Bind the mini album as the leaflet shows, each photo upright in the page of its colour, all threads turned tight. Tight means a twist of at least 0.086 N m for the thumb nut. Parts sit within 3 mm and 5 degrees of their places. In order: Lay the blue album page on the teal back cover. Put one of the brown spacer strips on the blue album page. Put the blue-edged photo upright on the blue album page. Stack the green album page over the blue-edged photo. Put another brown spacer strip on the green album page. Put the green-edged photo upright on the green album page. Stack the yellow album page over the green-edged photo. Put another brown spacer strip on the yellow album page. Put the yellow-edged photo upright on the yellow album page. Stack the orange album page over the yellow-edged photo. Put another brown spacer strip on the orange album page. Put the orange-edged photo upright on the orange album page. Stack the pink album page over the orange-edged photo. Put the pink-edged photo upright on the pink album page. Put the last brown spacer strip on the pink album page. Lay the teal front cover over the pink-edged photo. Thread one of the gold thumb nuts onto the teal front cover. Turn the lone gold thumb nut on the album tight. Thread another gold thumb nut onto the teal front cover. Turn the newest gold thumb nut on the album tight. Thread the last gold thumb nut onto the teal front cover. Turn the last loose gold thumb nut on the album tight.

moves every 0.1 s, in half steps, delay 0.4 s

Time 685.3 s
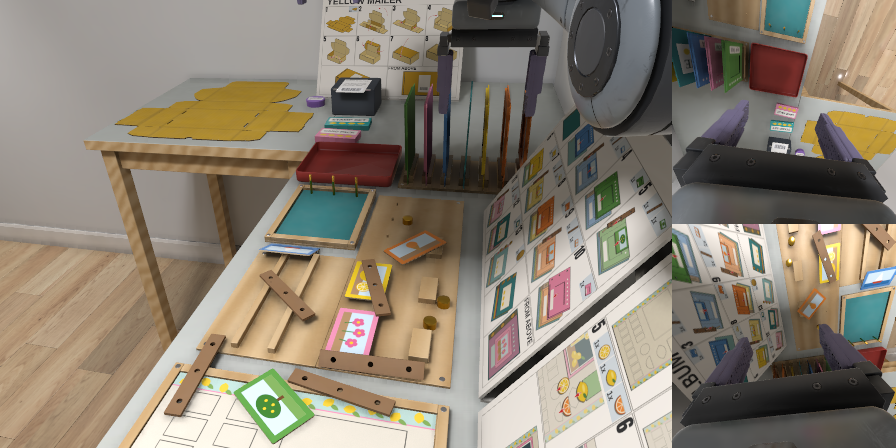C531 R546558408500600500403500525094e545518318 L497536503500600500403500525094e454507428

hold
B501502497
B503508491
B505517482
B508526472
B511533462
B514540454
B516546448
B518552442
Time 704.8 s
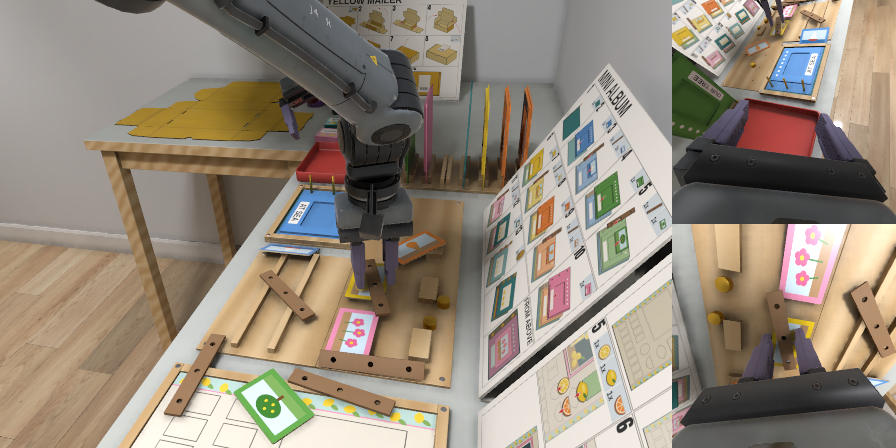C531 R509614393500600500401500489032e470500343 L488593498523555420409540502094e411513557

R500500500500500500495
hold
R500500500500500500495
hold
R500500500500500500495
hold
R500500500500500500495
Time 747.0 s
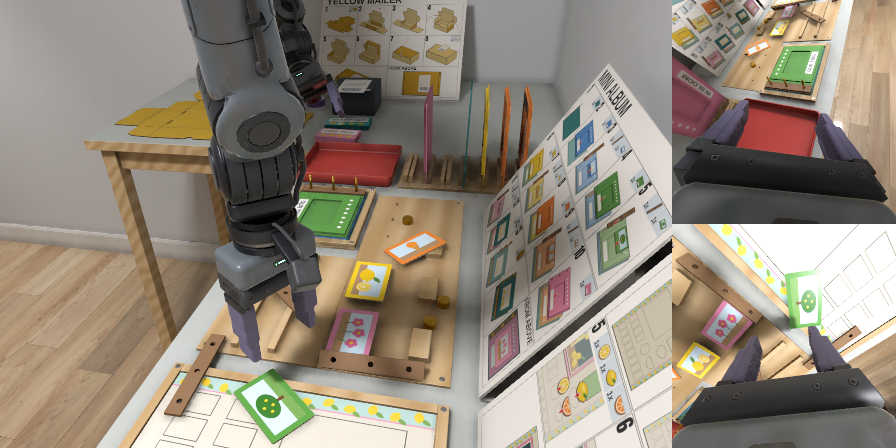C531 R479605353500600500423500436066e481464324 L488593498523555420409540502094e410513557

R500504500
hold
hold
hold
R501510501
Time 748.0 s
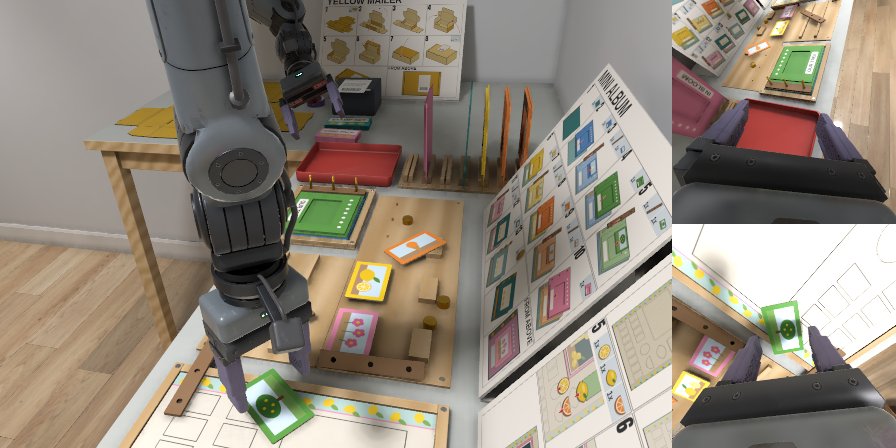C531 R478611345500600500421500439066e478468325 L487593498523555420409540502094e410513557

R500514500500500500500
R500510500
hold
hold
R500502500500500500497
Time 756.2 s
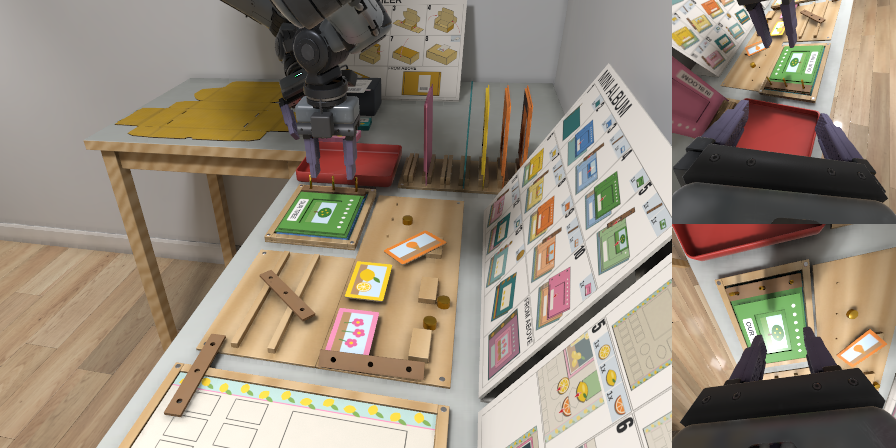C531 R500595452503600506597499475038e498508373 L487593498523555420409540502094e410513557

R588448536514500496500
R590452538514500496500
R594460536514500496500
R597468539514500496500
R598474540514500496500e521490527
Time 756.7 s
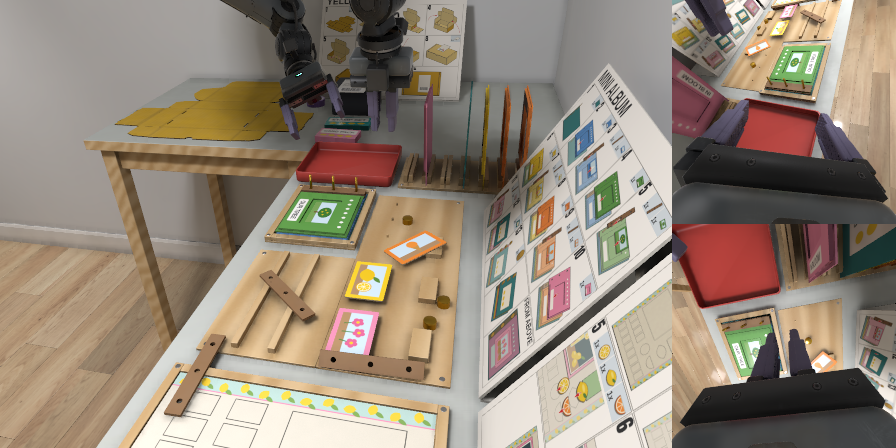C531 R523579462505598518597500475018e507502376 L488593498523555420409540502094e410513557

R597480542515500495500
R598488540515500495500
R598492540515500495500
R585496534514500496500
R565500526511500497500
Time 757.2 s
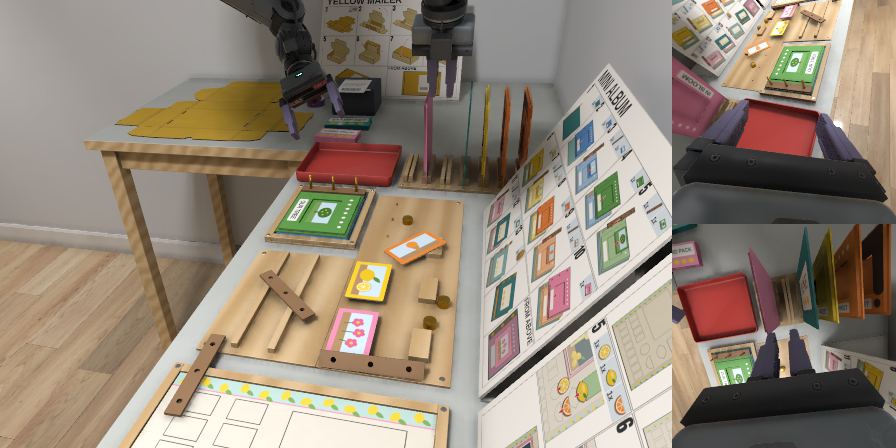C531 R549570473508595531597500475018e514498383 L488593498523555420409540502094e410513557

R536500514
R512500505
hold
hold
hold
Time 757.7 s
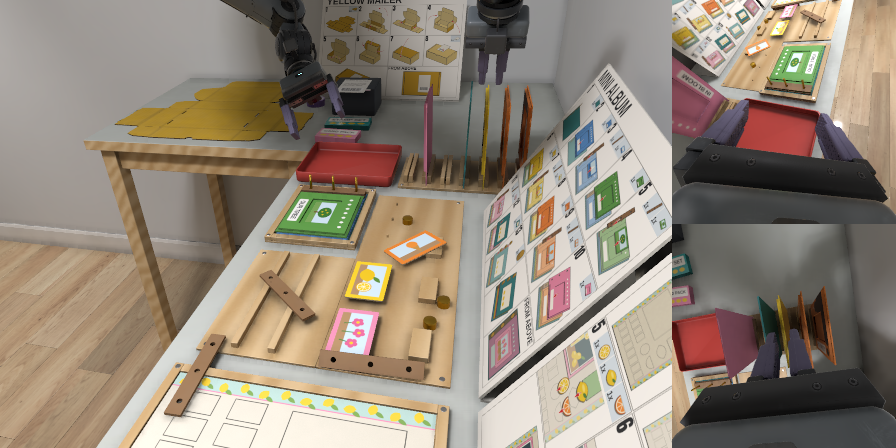C531 R570569481511590541597500476018e519495393 L488593498523555420409540502094e410513557

hold
R500514500
R499528501
R496538502
R499540501
R501536499499502499500
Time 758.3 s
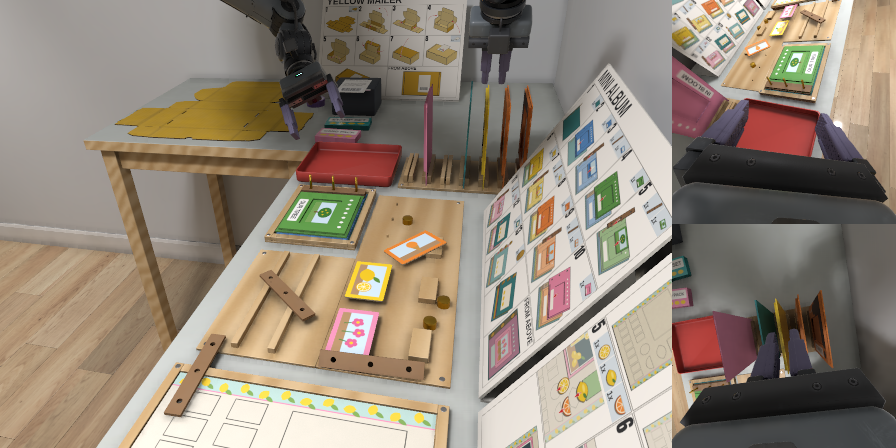C531 R569569481511590541597500475018e519495393 L488593498523555420409540502094e410513557

R501526499
R500516500500500500500
hold
hold
R500498500500500500482
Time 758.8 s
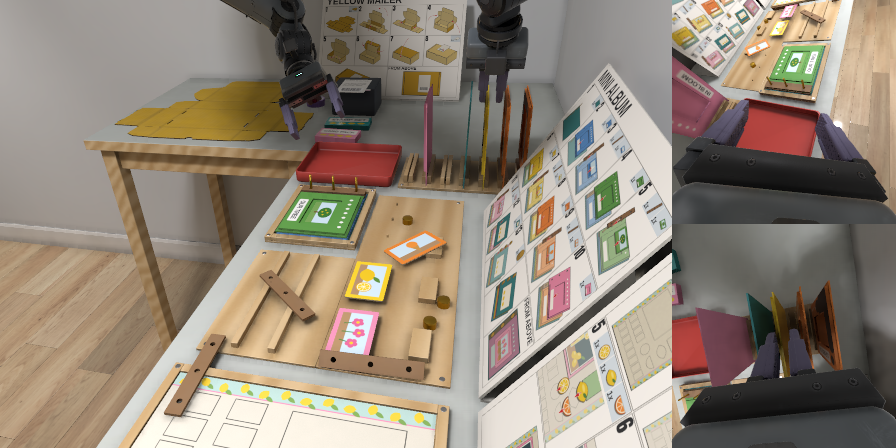C531 R569579482511591541597499475018e518497396 L488593498523555420409540502094e410513557

hold
hold
hold
hold
hold
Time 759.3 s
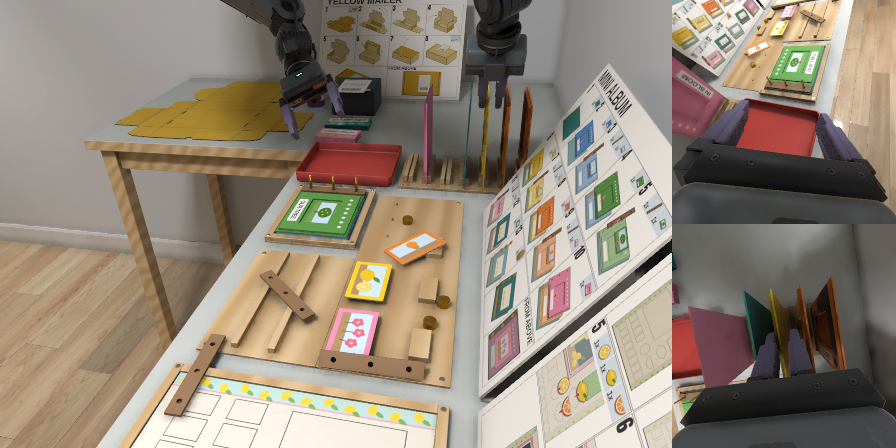C531 R569580482511591541597500475011e518497396 L487593498523555420409540502094e410513557

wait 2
R500480497
R498460487503500497500
R489460455512500495500
R479472422521500495500e458508379
R471482404527500494500
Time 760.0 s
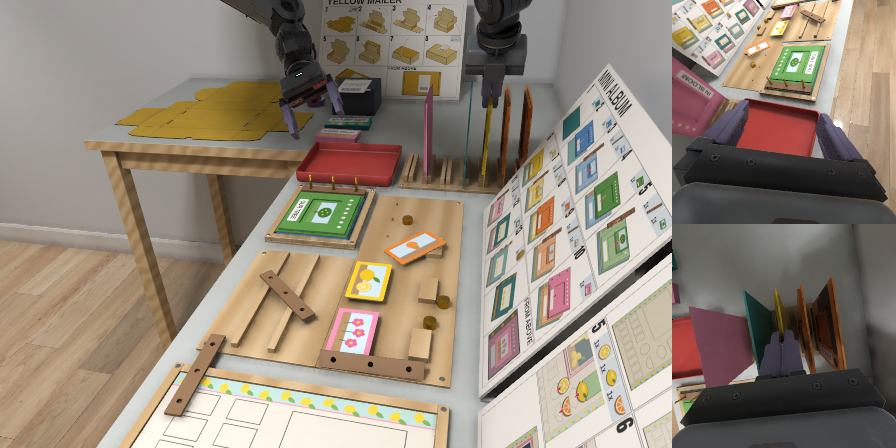C531 R569577481511590541597499475005e518497395 L487593498523555420409540502094e410513557

R474482404529500494500
R474482404531500493500
R475482402529500491500
R472484402528498493500
R472484405528500493500
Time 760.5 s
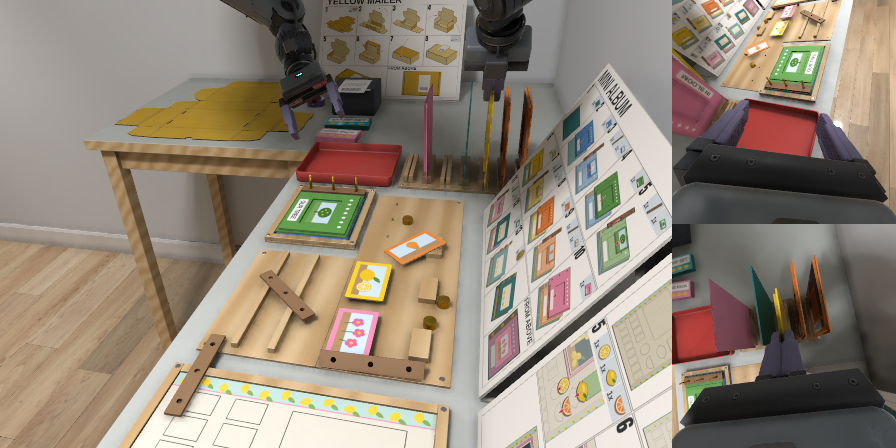C531 R564571462515581557597499474005e508496366 L487593498523555420409540502094e410513557

R467488414530504497500
R459494429530508503500
R454504461528512511500
R449514491525516520500
R446518506524520524500e453526495
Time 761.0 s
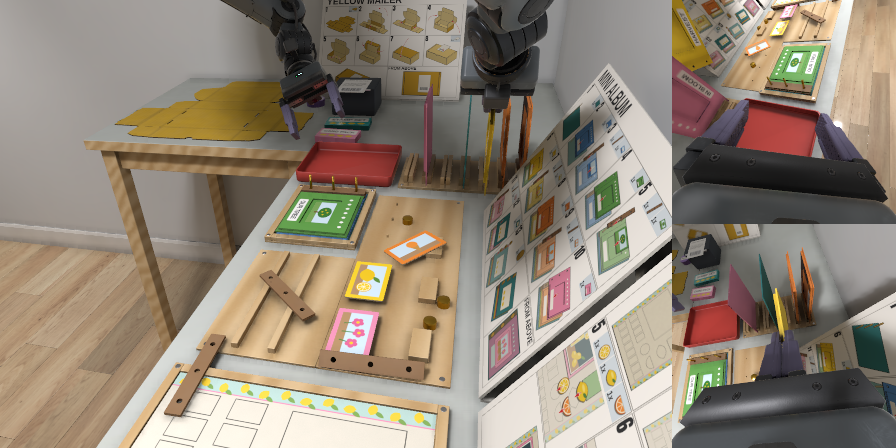C531 R556566436520562576596501474005e493484340 L488593498523555420409540502094e410513557

R448518507522520523500
R446518506522520523500
R449514506522520523500
R449514506522518523500
R449514506522518523500
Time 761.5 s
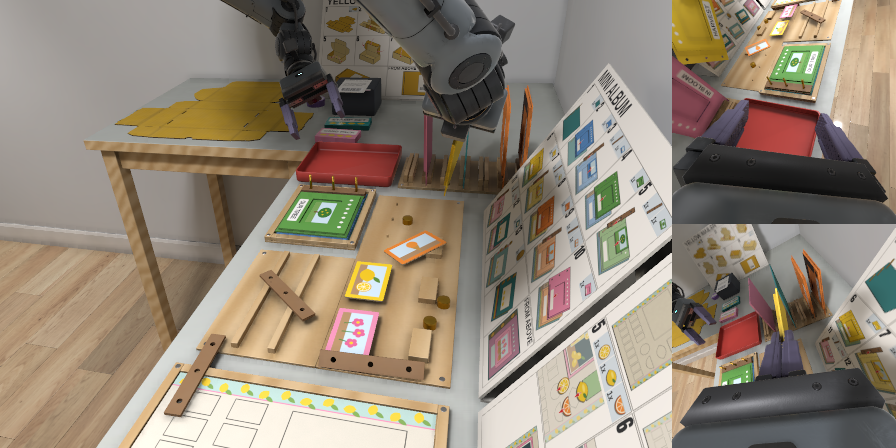C531 R541570432524545586588528461005e481486335 L487593498523555420409540502094e410513557

R446514506521518524500
R448512504521518524500
R451512504522520523500
R448514504524520524500
R446516506524518524500
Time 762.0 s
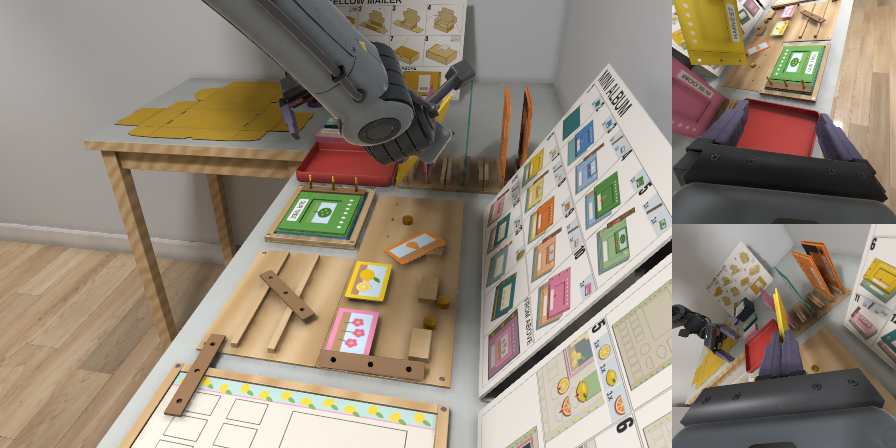C531 R528573433530534589573552455005e467492335 L487593498523555420409540502094e410513557

R451518504522518523500
R452520503521518522500
R448522504522520523500
R448524504522520523500
R449528503522518523500
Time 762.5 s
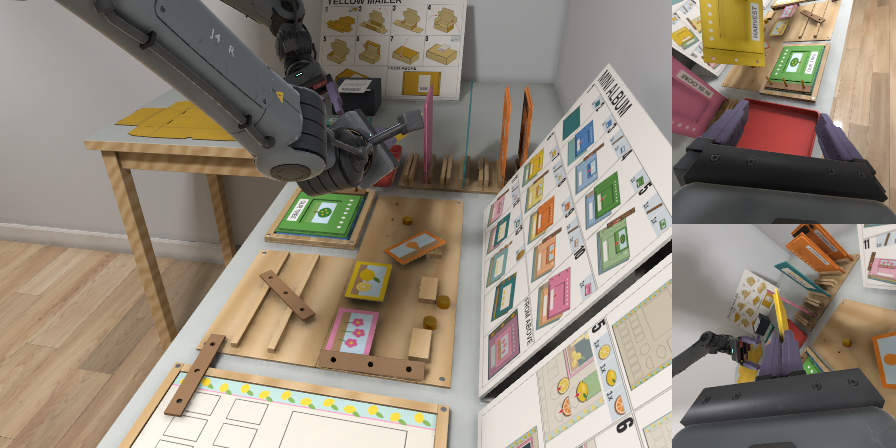C531 R514577434540523589550576458005e452498339 L488593498523555420409540502094e410513557

R450532501521518524500
R449534503521518524500
R449536503522518523500
R452538503522518523500
R455538502521518522500
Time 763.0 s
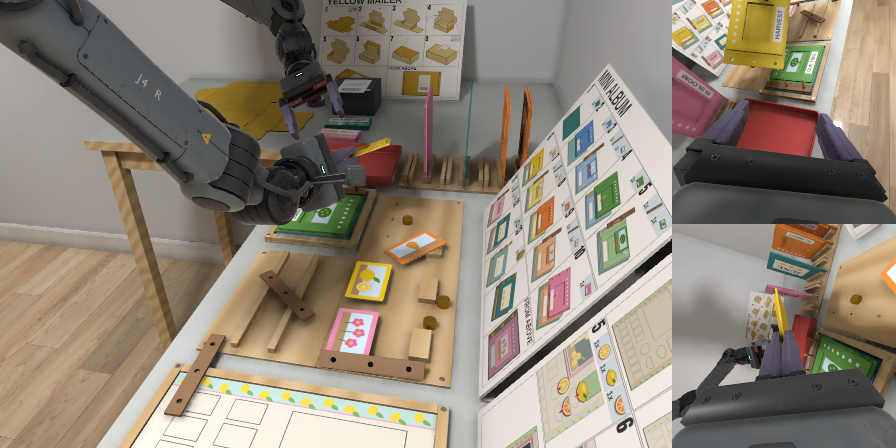C531 R500584434552515584524592469005e436503348 L488593498523555420409540502094e410513557

R460540502518516519500
R476536503511510512500
R492528500
R501520499
R501514499
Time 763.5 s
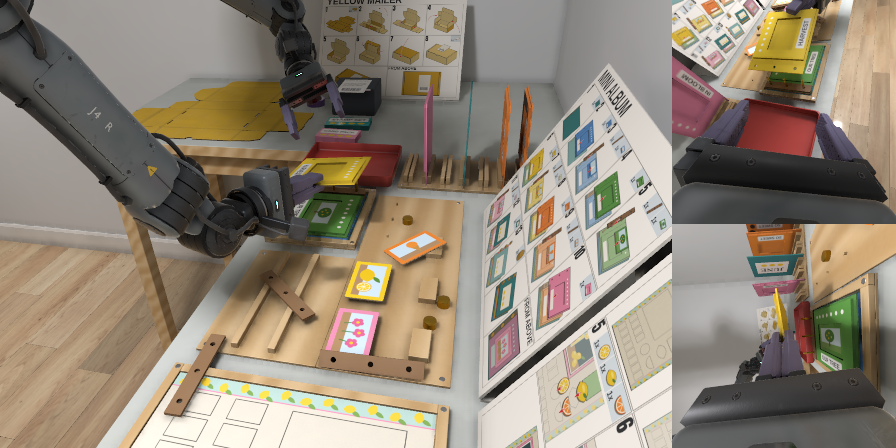C531 R487595435563511577500599487005e425509361 L487593498523555420409540502094e410513557

R499508501
R499506501
hold
R501500499
hold
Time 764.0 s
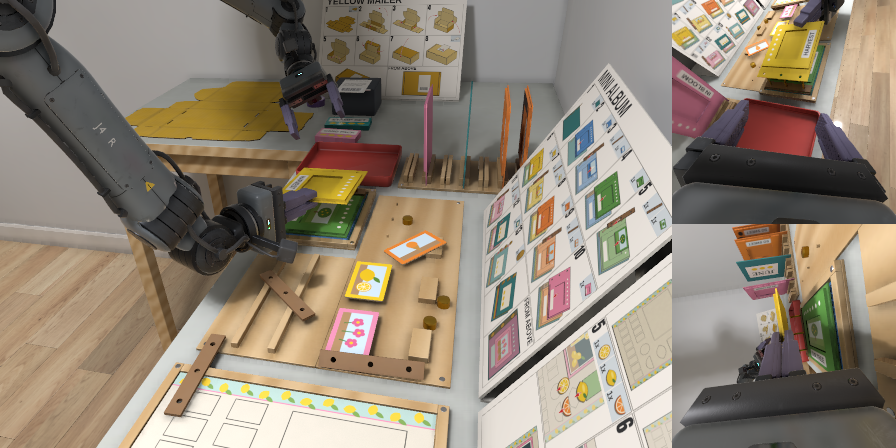C531 R486600435564511576497599488005e426512365 L487593498523555420409540502094e410513557

hold
hold
R499502501501500501500
R499504501
R499506501
R500508500
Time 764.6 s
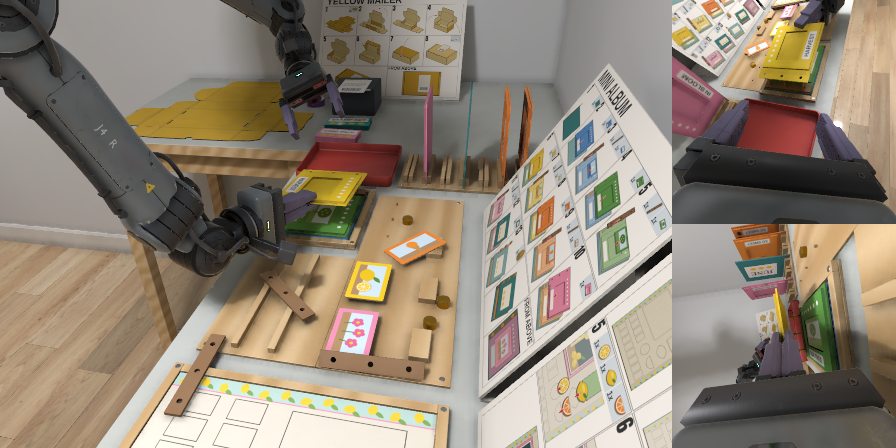C531 R486601435564511576497599488005e427512365 L487593498523555420409540502094e410513557

R500510500
R500508500
R500506500
hold
hold
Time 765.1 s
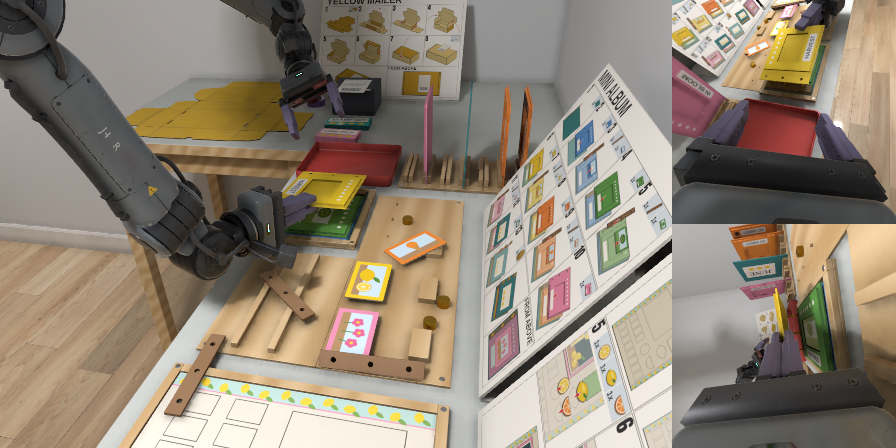C531 R486603435564511576497599489005e428513367 L488593498523555420409540502094e410513557

hold
R500506503490498502500
R499514504482498505539
R500510503485500505500
R499504501
hold
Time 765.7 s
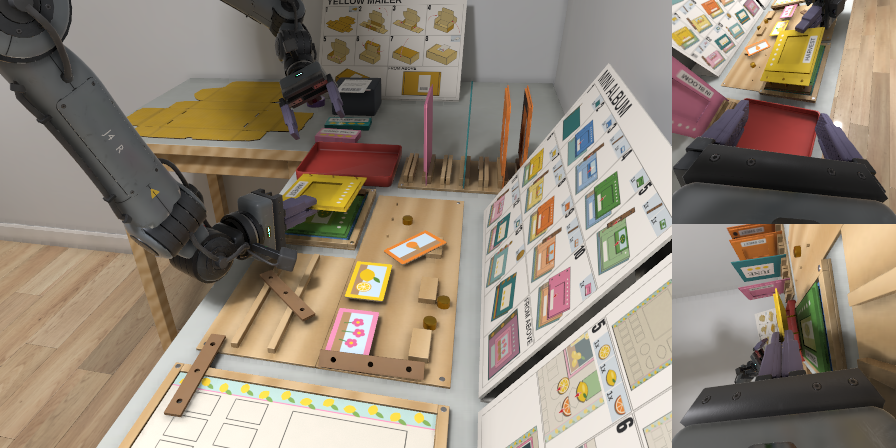C531 R486603435563512576497599487005e428513366 L487593498523555420409540502094e410513557

hold
hold
hold
hold
hold
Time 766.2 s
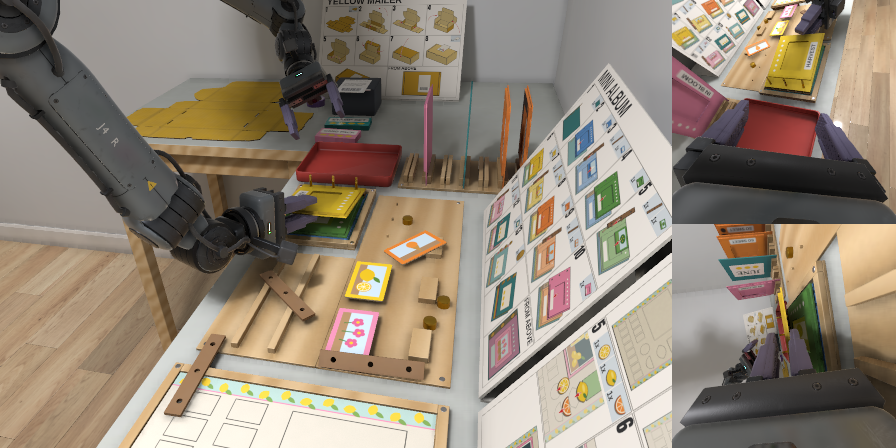C531 R486605435563520575494598479033e427512365 L488593498523555420409540502094e410513557

hold
R497500489
R493500475
R491498462
R491490457499500501488
R493470456493504507500
R499452459488506516500e453438444
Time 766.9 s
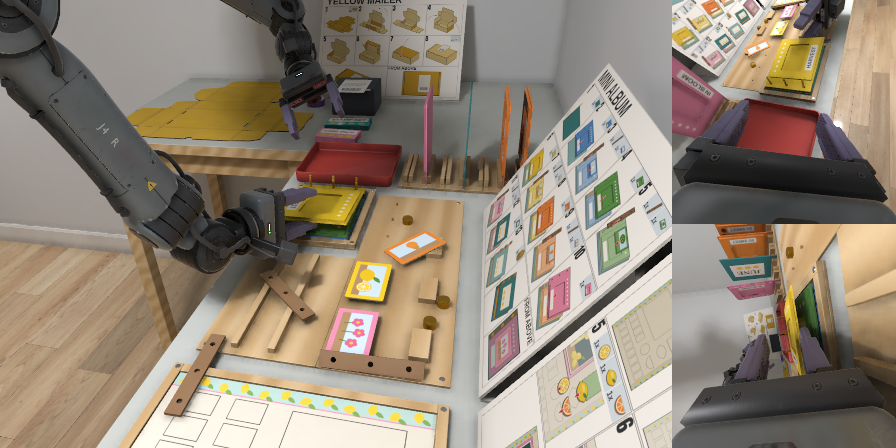C531 R485605434563520575494598479044e427511364 L488593498523555420409540502094e410513557

R510460468479508532500e456434444
R517480475471508544500e472440451
R514488472466506547500
R502490464462502549500
R490496454462502549500
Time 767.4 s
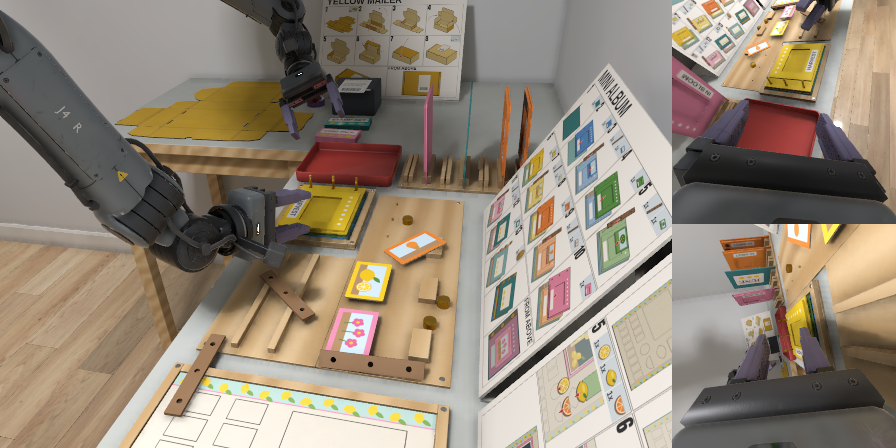C531 R485598422562536570480593470032e419499352 L487593498523555420409540502094e411513557

R481502443459502546500
R477512436457506545500
R478518432457510542500
R477526433457516542500e524514497
R478530437458520540500e521532513
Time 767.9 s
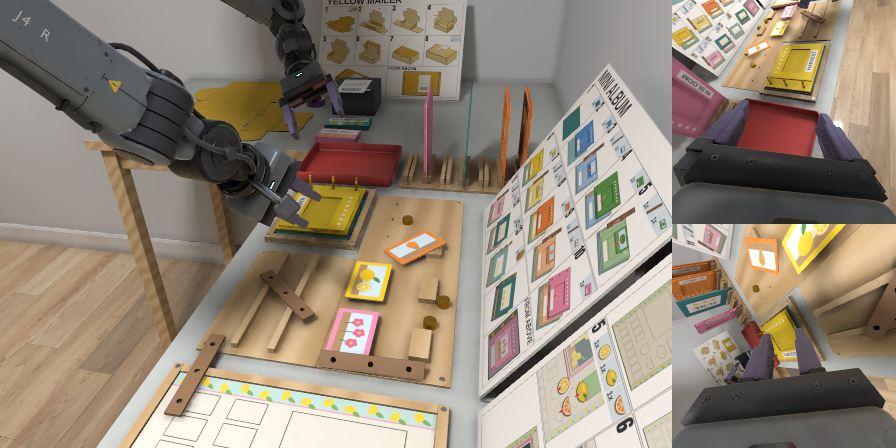C531 R485595413540577550445564446032e421487339 L488593498523555420409540502094e411512557

R483532447464520535500
R489532458472516526500
R492528476484510515500
R497522492
R499512499499500501500
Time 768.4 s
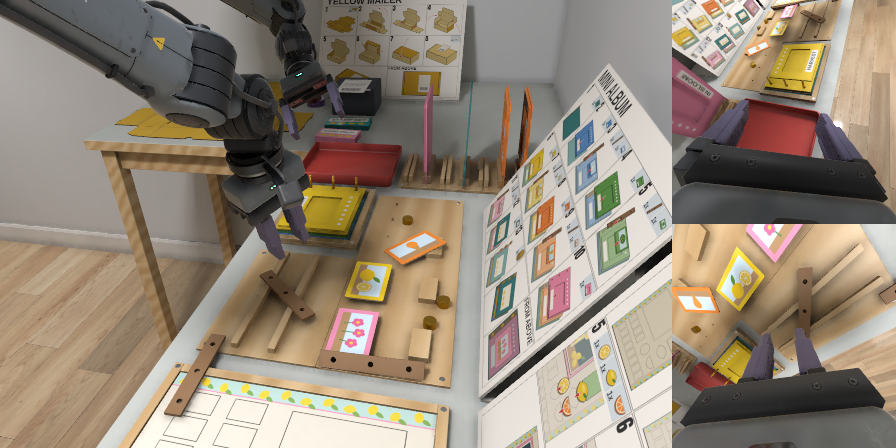C531 R479602394507599508421510440032e427491339 L487593498523555420409540502094e410513557

hold
hold
hold
hold
R500512503
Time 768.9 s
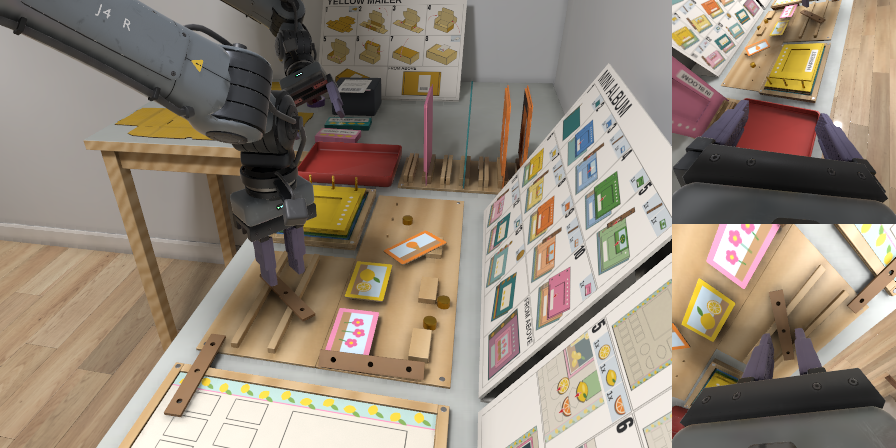C531 R478607391500600500418500443032e429495342 L487593498523555420409540502094e410513557

R500524503
R500528503500502500500
R499528501
R499524501
R500518500
R500514500
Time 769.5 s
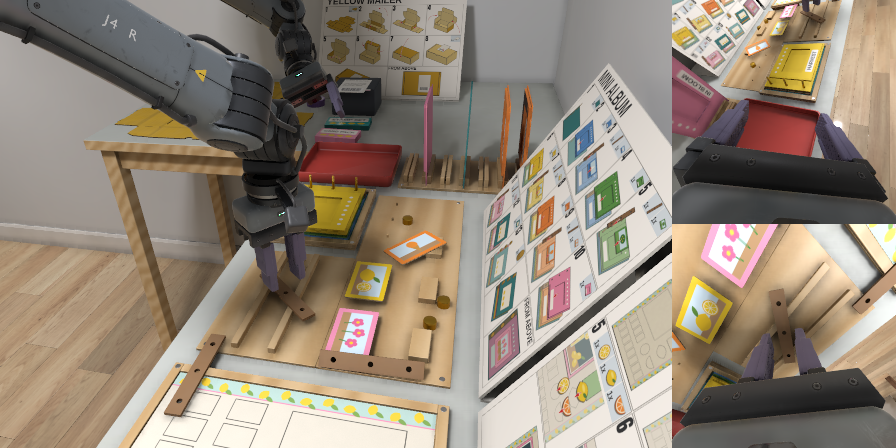C531 R478611391500600500417500444032e430497344 L488593498523555420409540502094e410513557

R500512500
hold
hold
R500500500500500500495
hold
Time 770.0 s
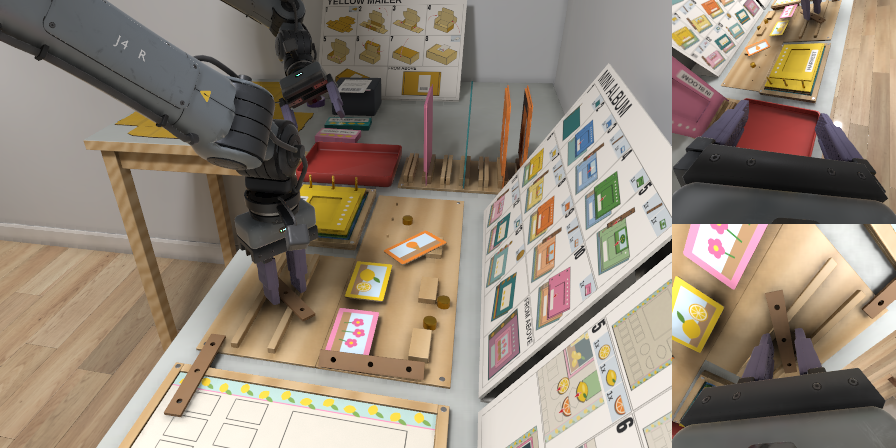C531 R478616392500600500417500444032e432499345 L487593498523555420409540502094e410513557

R500500500500500500495
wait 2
R500500500500500500495
hold
R500500500500500500495
hold
R499500499500500500495
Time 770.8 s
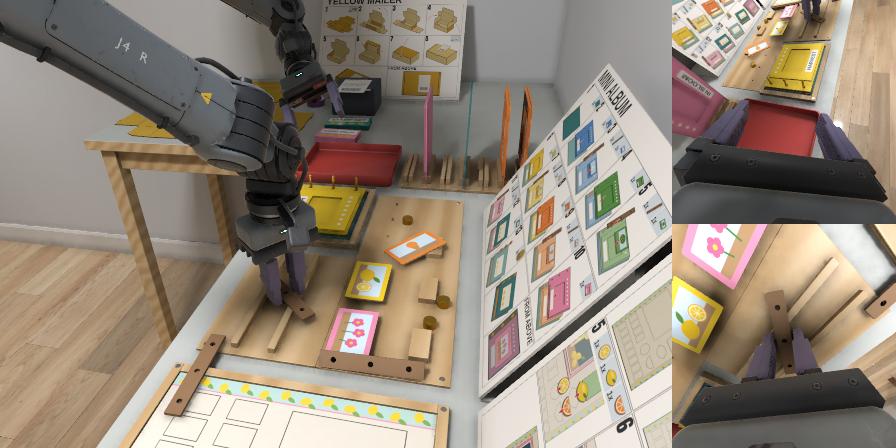C531 R478616392500600500417500444022e432500345 L488593498523555420409540502094e410513557

hold
R500500500500500500495
R501500501500500500504
hold
hold
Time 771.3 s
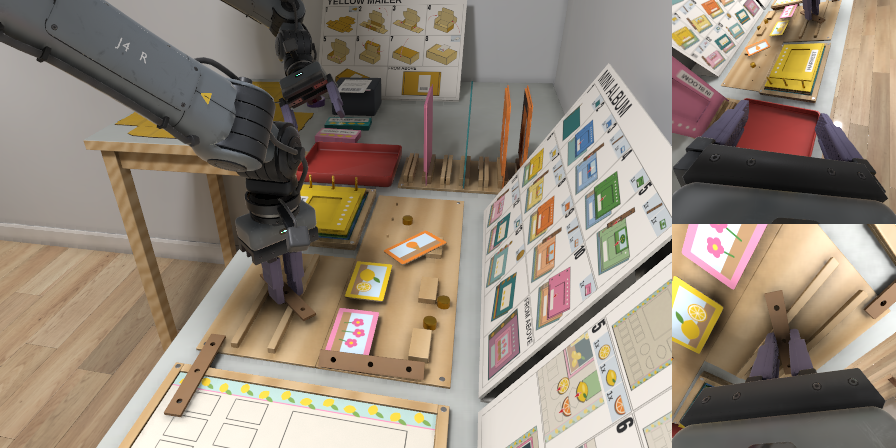C531 R478616391500600500417500444019e431499345 L488593498523555420409540502094e411513557

R499486499
R500472500
R503462511499496501500
R507458531500492503500e495502503
R513470560500484500500e507520517
R517484585500476500500
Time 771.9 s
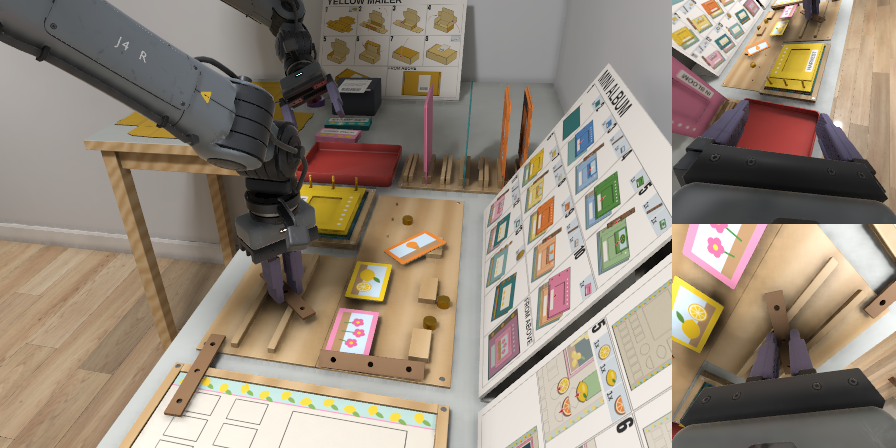C531 R477614391500600500417500444019e431498344 L487593498523555420409540502094e410513557

R524490599500474500500
R525490598500474500500
R522490598501474501500
R522490598501474501500
R522490598500474500500
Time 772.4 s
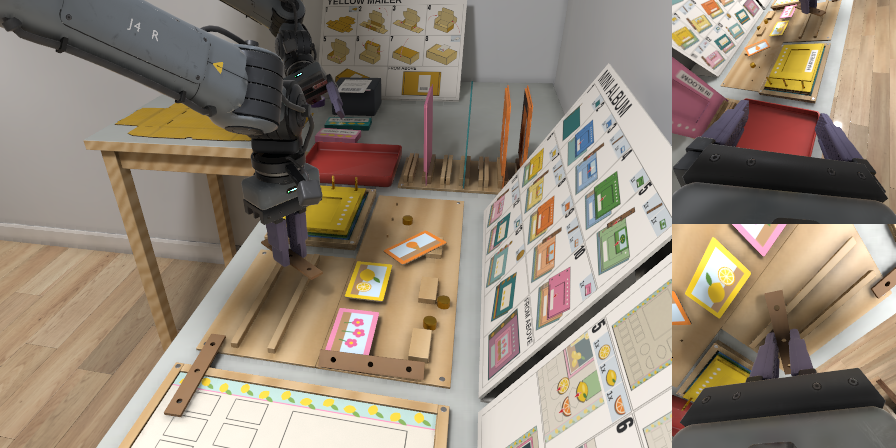C531 R481606406500600500426500432019e435505349 L487593498523555420409540502094e410513557

R524490596500474500500
R524490596500474500500
R522492598500474500500
R522492598500474500500
R522490595501474501500
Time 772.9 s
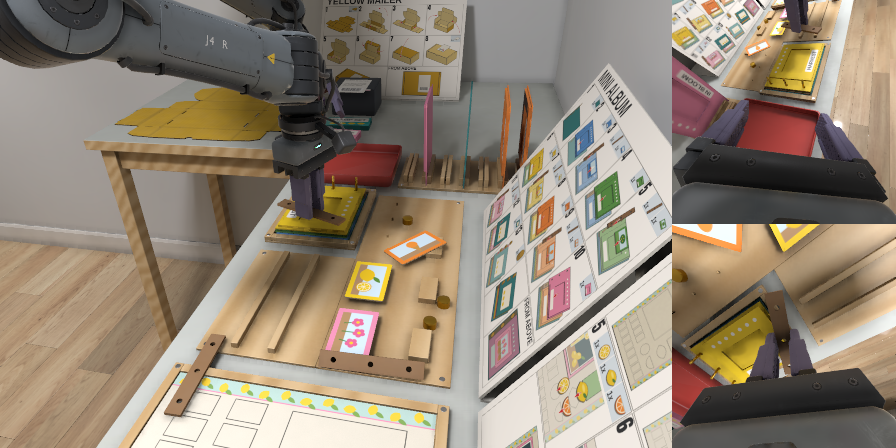C531 R487603433500600500446500416019e446517365 L487593498523555420409540502094e410513557

R519494587500476500500
R515502573500480500500
R511512542
R504520514503496500500
R500520500
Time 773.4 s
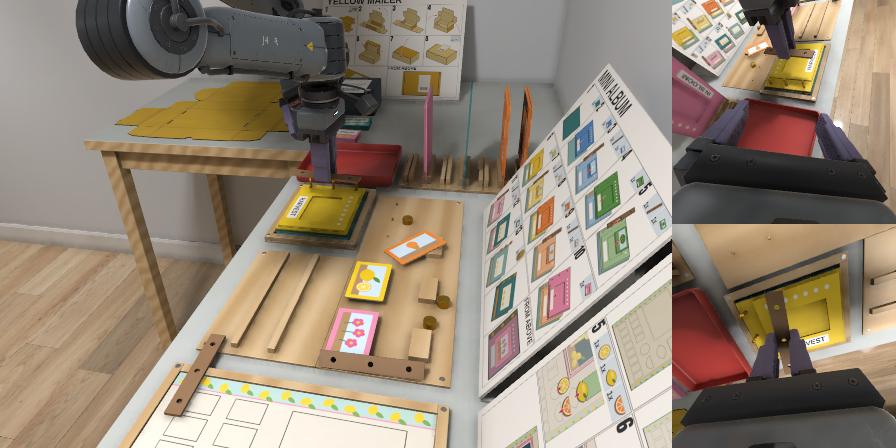C531 R493601460499600500468500405019e457524387 L488593498523555420409540502094e410513557

R500512497500500500500
R500506500
R500504500
hold
R500502500
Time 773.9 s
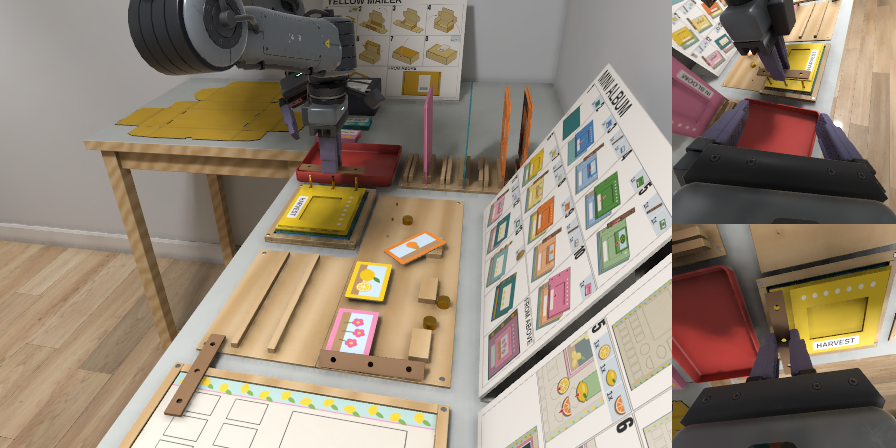C531 R494605468500600500475500403019e463524390 L488593498523555420409540502094e410513557

hold
hold
hold
R500500500500500500490
R499502501
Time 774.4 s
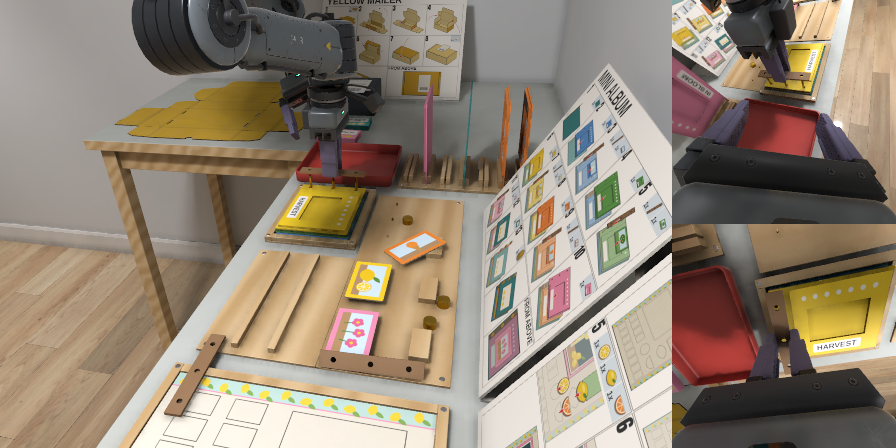C531 R494605468500600500475500403019e463524391 L487593498523555420409540502094e410513557

R500504503499500499500
R500506503
R500508503
R499510501e499500501
R500510500
R499512499
R500500500
hold
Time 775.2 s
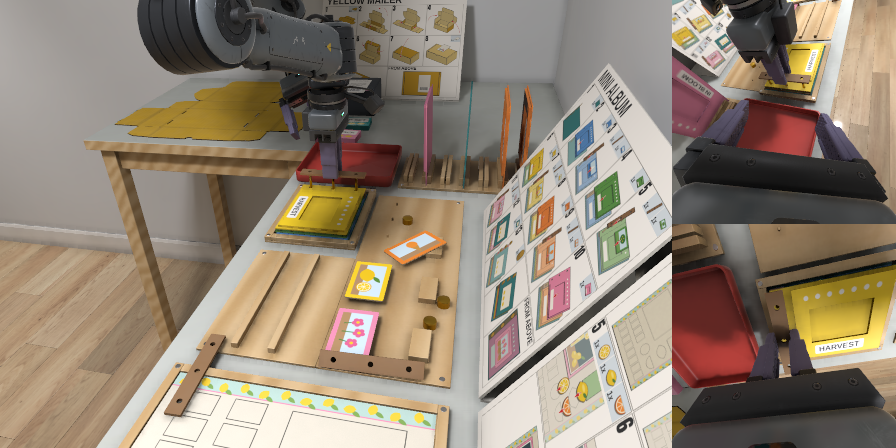C531 R494607468500600499475499403019e464524391 L488593498523555420409540502094e410513557

hold
hold
hold
hold
R499494499
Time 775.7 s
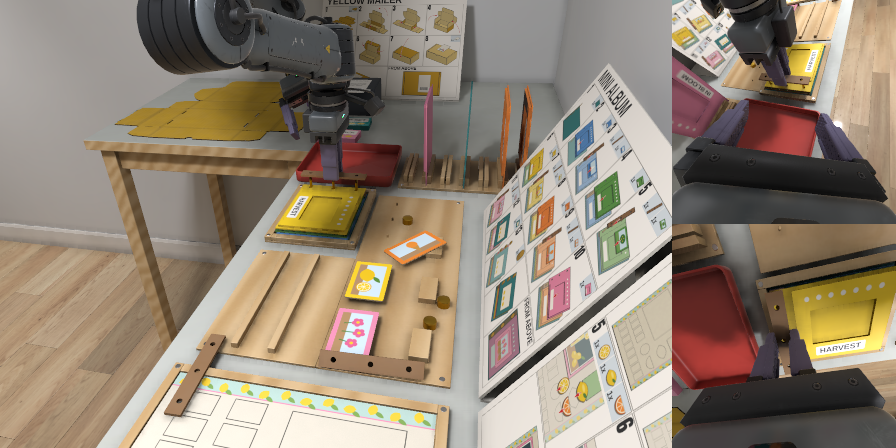C531 R494607468500600499475500403019e464524391 L487593498523555420409540502094e410513557

R499488499
R497490500
hold
hold
R500502500
hold
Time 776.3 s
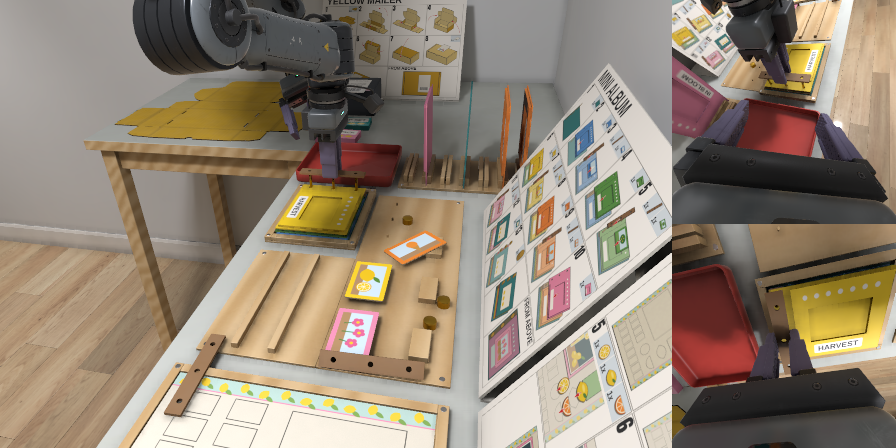C531 R494606468500600499475500403019e463524391 L487593498523555420409540502094e410513557

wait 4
R501502499
R501504499
R501506499
R503506500
R503508500
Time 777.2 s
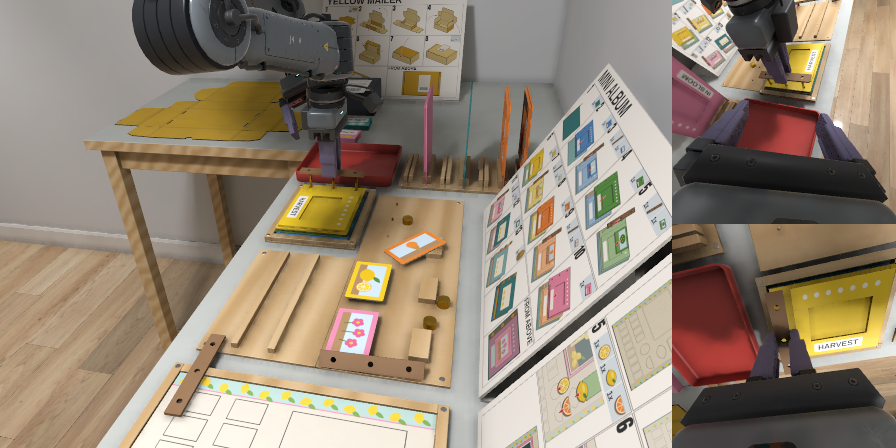C531 R494606468500600499475499403019e463524391 L487593498523555420409540502094e410513557

R500508500499500501500
R499510499
R500510500
R500510500
R500510500
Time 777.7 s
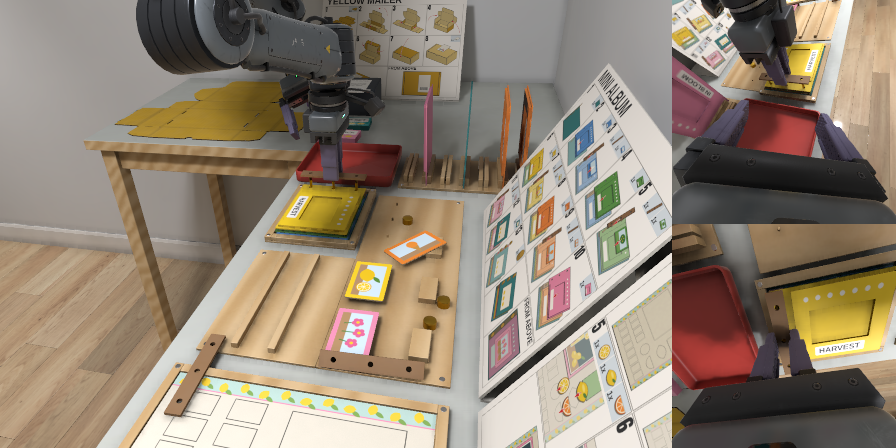C531 R494608468499600499475499403019e464524391 L487593498523555420409540502094e410513557

R500510500
R500508500
R500508500
R500508500
R500506500500500500510
